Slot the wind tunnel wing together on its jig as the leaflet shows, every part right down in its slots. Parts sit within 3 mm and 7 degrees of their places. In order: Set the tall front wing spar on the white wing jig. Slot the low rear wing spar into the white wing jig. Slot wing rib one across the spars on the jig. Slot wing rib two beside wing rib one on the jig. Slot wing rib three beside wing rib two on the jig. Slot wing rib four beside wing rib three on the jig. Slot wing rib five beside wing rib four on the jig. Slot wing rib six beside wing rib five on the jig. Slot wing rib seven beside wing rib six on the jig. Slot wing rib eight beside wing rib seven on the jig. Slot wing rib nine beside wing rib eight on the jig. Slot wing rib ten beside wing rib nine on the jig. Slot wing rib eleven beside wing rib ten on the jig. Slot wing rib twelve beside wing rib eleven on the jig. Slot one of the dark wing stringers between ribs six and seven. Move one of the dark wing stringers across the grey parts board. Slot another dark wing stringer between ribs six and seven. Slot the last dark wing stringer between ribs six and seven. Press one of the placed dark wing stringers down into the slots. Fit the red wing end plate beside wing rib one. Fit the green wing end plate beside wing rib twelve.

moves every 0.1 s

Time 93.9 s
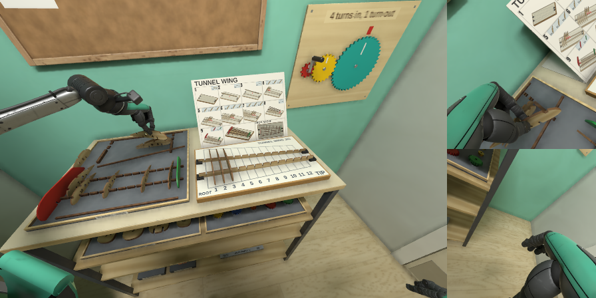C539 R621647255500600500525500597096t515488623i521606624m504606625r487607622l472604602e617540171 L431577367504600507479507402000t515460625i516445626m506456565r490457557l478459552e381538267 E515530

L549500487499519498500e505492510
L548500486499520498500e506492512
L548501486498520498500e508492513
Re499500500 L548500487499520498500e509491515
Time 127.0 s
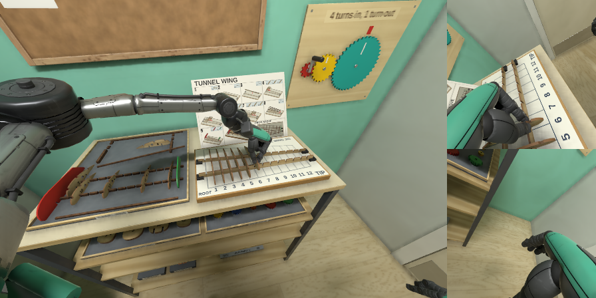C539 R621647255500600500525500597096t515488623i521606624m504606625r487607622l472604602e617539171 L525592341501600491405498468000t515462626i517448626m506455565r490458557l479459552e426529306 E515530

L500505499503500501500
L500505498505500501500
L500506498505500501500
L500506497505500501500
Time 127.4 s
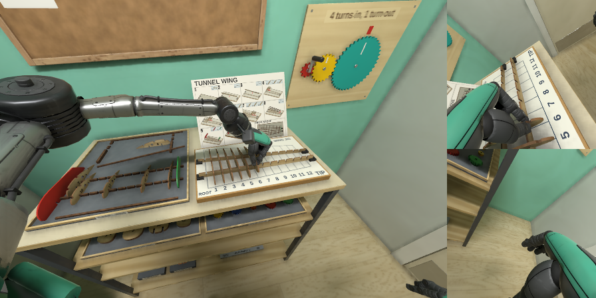C539 R621647255500600500525500597096t515488623i521606624m504606625r487607622l472604602e617539171 L525594341499600497405498468000t515462626i517448626m506455565r490458557l479459552e426529306 E515530

L501505497505500501500
L501505498504500500500
L500505499503500500500
L499505499
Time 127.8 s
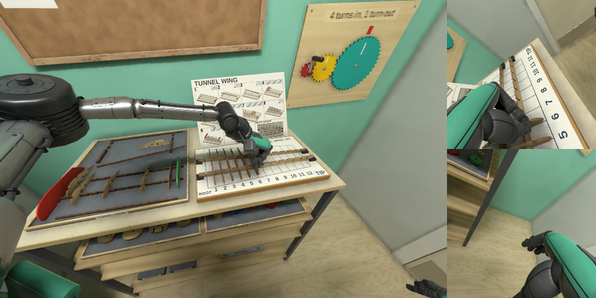C539 R621647255500600500525500597096t515488623i521606624m504606625r487607622l472604602e617539171 L525597340498600502405499468000t515462626i517448626m506455565r490458557l479459552e426528306 E515530

L500505500
L500504500
L500502500
hold
hold
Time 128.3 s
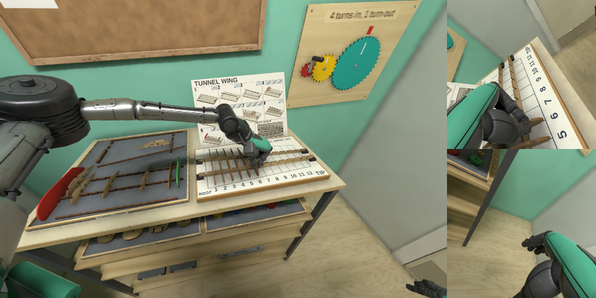C539 R621647255500600500525500597096t515488623i521606624m504606625r487607622l472604602e617539171 L525598341498600503405499468000t515462626i517448626m506455565r490458557l479459552e426528306 E515530

Lt502492498i500503499
Lt500499500i500501500
Lt500501500i500499500
Lt500501500i500498501
Lt500502500i500497501
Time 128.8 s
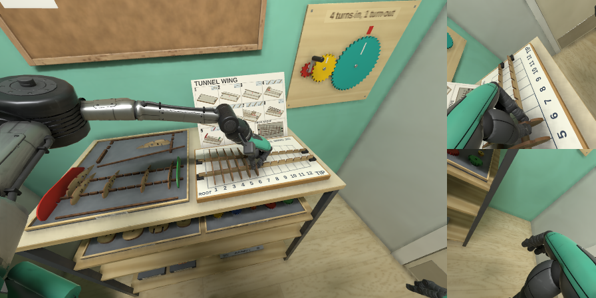C539 R621647255500600500525500597096t515488623i521606624m504606625r487607622l472604602e617539171 L525598340498600502405499468000t515464626i517448626m506455565r490458557l479459552e426529306 E515530

hold
L500500500t500506499i499492500m500501503r500500502l500501502
Lt501505499m500501505r500501504l500501504
Lt500502499i499494499m500500506l500501503
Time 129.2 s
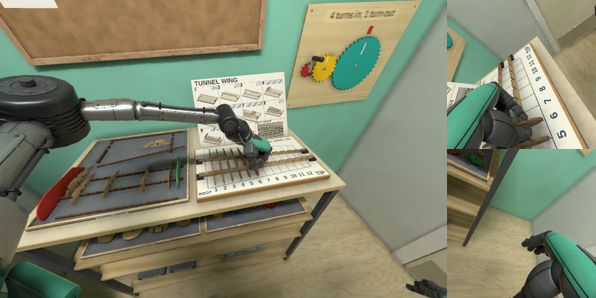C539 R621647255500600500525500597096t515488623i521606624m504606625r487607622l472604602e617539171 L525598340498600502405499468005t515468625i516441626m506456567r490458559l478460554e426529306 E515530

Lt500499499i499498499m500500505
Lm500501503r500500502l500500502
Lm500500502l500500503
Lm500500502r500500502l500500502
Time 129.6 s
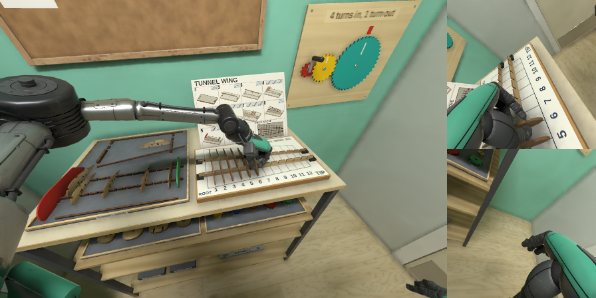C539 R621647255500600500525500597096t515488623i521606624m504606625r487607622l472604602e617539171 L525598340498600502405499468004t515467624i515440625m506457573r490459562l478460557e426529306 E515530

Lr500500502l500500502
hold
Lr500500502
L500495500l501501501
L500485500e499491498
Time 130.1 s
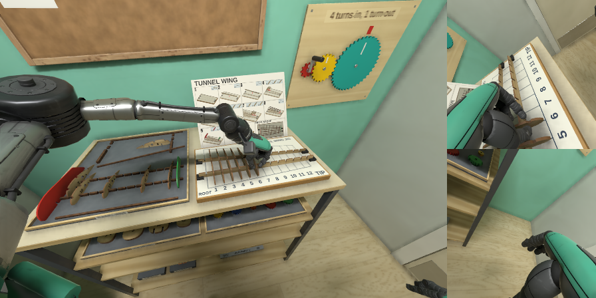C539 R621647255500600500525500597096t515488623i521606624m504606625r487607622l472604602e617539171 L525597340498600502405499468004t515467624i515439625m507456574r490459565l479461559e426528306 E515530

L495475500r500501501e495488496
L483468499e483489492
L468471498499500501500e470492487
L454483498499501502500e462499483
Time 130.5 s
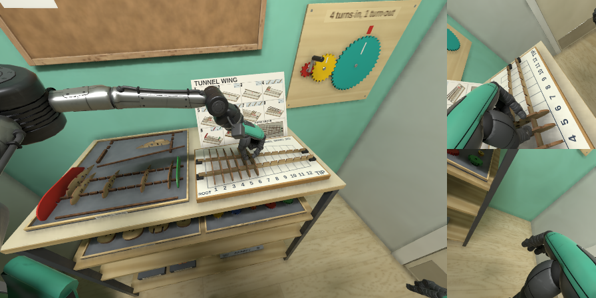C539 R621647255500600500525500597096t515488623i521606624m504606625r487607622l472604602e617539171 L516585340498600502405498468004t515467624i515439625m507456574r490460566l479461560e419524303 E515530

L445494498499501502500e457505479
L442500498499501502500e456510476
L441501498499501502500e458511473
L442501498498501502500e461512471
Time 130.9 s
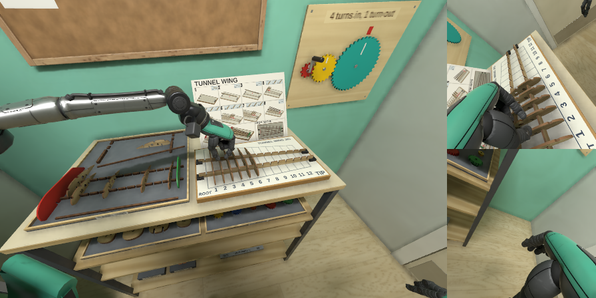C539 R621647255500600500525500597096t515488623i521606624m504606625r487607622l472604602e618540171 L493585339496600502405496469004t515467624i515439625m507456574r490460566l479461560e402527292 E515530

L442500498498501502500e465513470
L442500497499501503500e468513468
L441500498499501503500
L441500498
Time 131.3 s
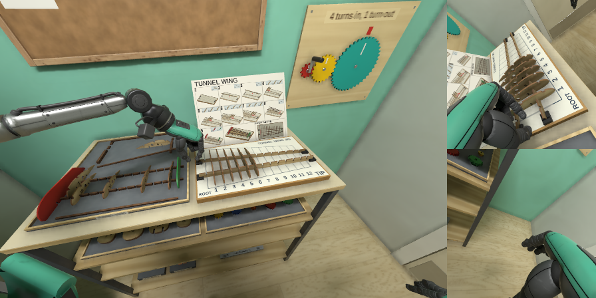C539 R621647255500600500525500597096t515488623i521606624m504606625r487607622l472604602e618540171 L469585338493600501405494470004t515467624i515439625m507456574r490460566l479461560e388533279 E515530

L441501498498501502500
L442500498
L442500498499501503500
L441500498499501503500
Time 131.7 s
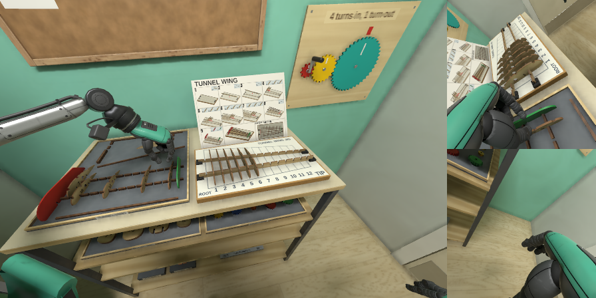C539 R621647255500600500525500597096t515488623i521606624m504606625r487607622l472604602e618540171 L445585336491600500405491471004t515467624i515439625m507456574r490460566l479461560e380539265 E515530

L441500498
L441501498499501502500
L441501498499501503500e496510481
L442500498498501503500e497510484
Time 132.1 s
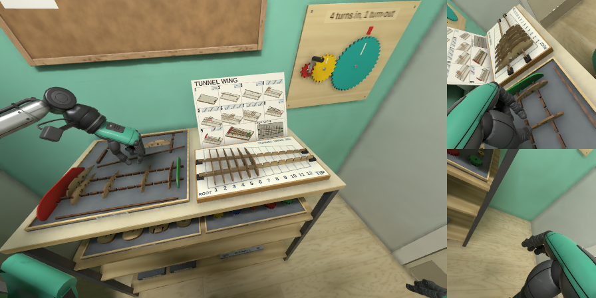C539 R621647255500600500525500597096t515488623i521606624m504606625r487607622l472604602e618539171 L421585335488599499405489473004t515467624i515439625m507456574r490460566l479461560e377543255 E515530

L442500498
L442499498499501502500
L441501498499501503500
L441500498499501503500
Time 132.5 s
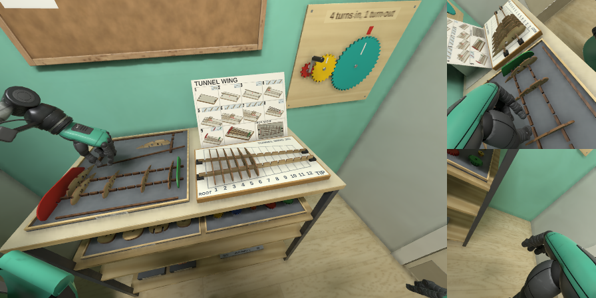C539 R621647255500600500525500597096t515488623i521606624m504606625r487607622l472604602e618539171 L397585334486599498404486474004t515467624i515439625m507456574r490460566l479461560e376545251 E515530

L442500498
L442500498499501503500
L443502498
L447505499499501503500
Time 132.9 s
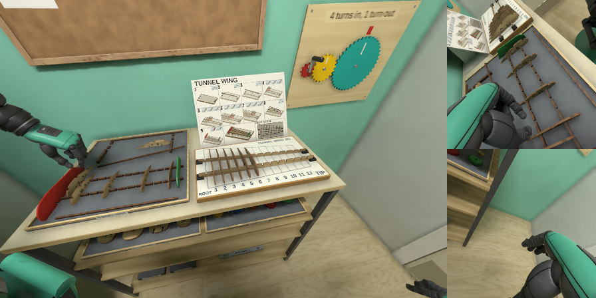C539 R621647255500600500525500597096t515488623i521606624m504606625r487607622l472604602e617539171 L377586333484599498405484475004t515467624i515439625m507456574r490460566l479461560e376544252 E515530

L457510499
L474516500
L488517500
L497510500
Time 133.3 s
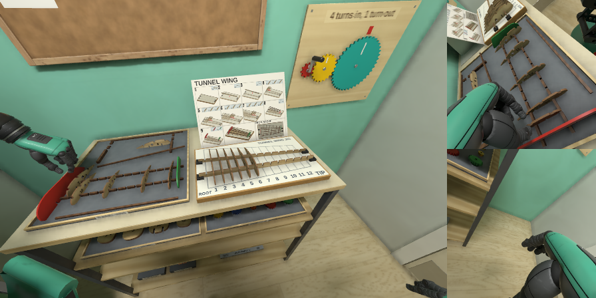C539 R621647255500600500525500597096t515488623i521606624m504606625r487607622l472604602e618539171 L364592332483598497405482476004t515467624i515439625m507456574r490460566l479461560e377543255 E515530

L499503500
hold
hold
L501508499t500499500i500501500
L502515499t501496499i501504499m500500499r500500499l500500499
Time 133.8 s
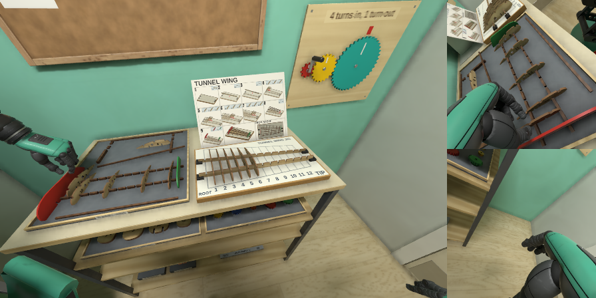C539 R621647255500600500525500597096t515488623i521606624m504606625r487607622l472604602e617539171 L364593332482598497405482475004t515467624i515439625m507456574r490460566l479461560e376543254 E515530

L502520499t500498500i500502500m499500500r499500500l500499500
L502519499t500498499i500502499l500500499e501505501
L501517499t500495499i500505499m500500498r500499498l500500498
L500512500t500501500i500499500m500500501r500500501l500501500
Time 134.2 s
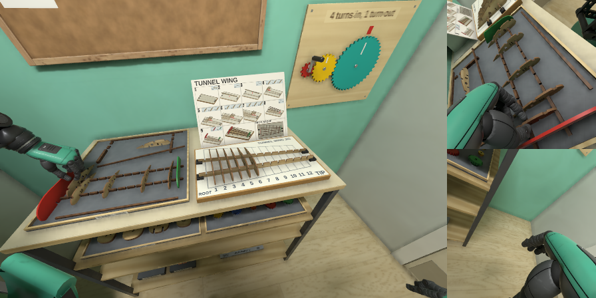C539 R621647255500600500525500597096t515488623i521606624m504606625r487607622l472604602e617539171 L365601332482598497405482476000t515464623i516443624m506456573r490460565l479461559e376544254 E515530

Lt500497499i500503499m500500499r500500499l501500500
L500502500t500497499i500504499m500500497r500500497l500499498
Lt501495499i501505499m500500497r500500497l501500497
Lm500500497r500500497l501500497
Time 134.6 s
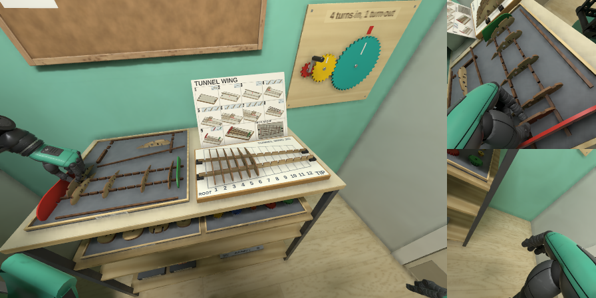C539 R621647255500600500525500597096t515488623i521606624m504606625r487607622l472604602e617539171 L365603332482598497405482475000t515462623i516445624m506456571r490460563l479460557e376544254 E515530

Lm500500497r500500497l501499498
Lt500496499l500499498
Li500504499m500500497r500500497l500500498
Lm500500497r500499498l500500498
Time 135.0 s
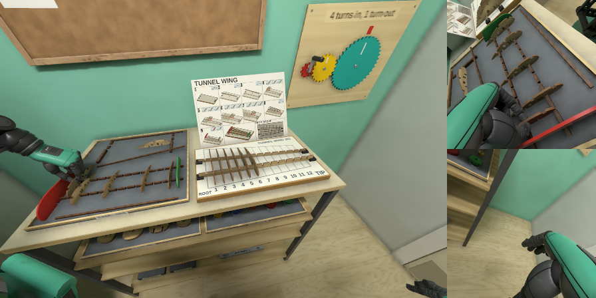C539 R621647255500600500525500597096t515488623i521606624m504606625r487607622l472604602e617539171 L365602332482598497405482475000t515461623i517445625m506456568r490460560l479460554e376544254 E515530

Lr500499498l500499498
Lm500499498
Lt501495499r500499499
L500498500
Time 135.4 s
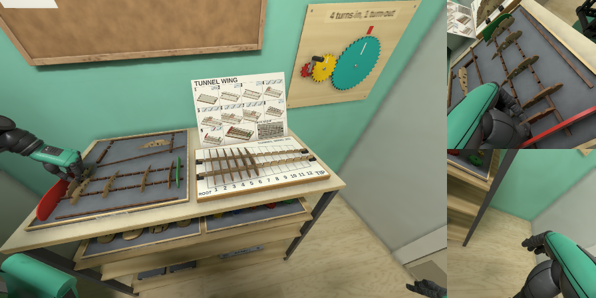C539 R621647255500600500525500597096t515488623i521606624m504606625r487607622l472604602e617539171 L365602332482598497405482475000t515462623i516446625m506455565r490459558l478459552e376544254 E515530

L500488500
L500476500
L500462500i501505498m500500499r500499499
L502453500
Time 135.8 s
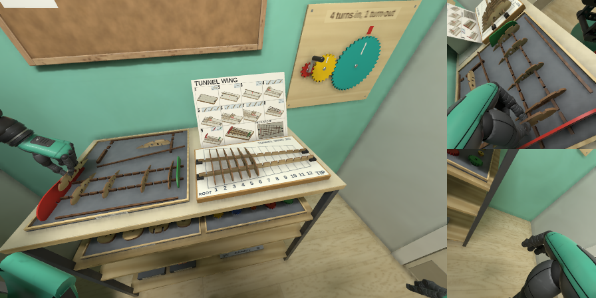C539 R621647255500600500525500597096t515488623i521606624m504606625r487607622l472604602e618539171 L365591332482598497405482475000t516461624i516446625m506455565r490458557l478459552e376544254 E515530

L513452501499500500500
L526459502
L541476504
L552491505498500499500
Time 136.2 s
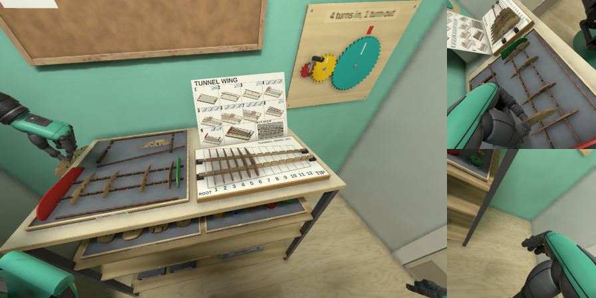C539 R621647255500600500525500597096t515488623i521606624m504606625r487607622l472604602e617539171 L377577333482598496405482476000t516461624i517446625m506455564r490458557l478459552e376543254 E515530

L557499506
L558500506
L558501506499500499500
L559501505
